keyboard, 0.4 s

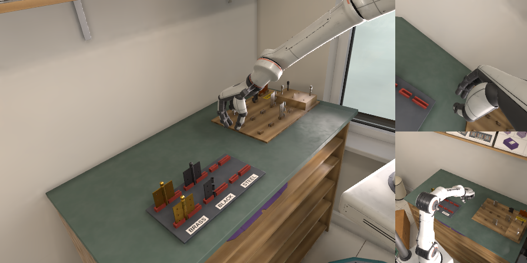R 77 549 953, -4 100 4, -71 -6 70, 22, tips 22 45 176, 33 88 178, 9 88 178, -14 57 94, -30 55 85. Base. Camera 671, -6 51 86, 99 11 0

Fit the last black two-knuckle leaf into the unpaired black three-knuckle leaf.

> d36 r3 w90 x1
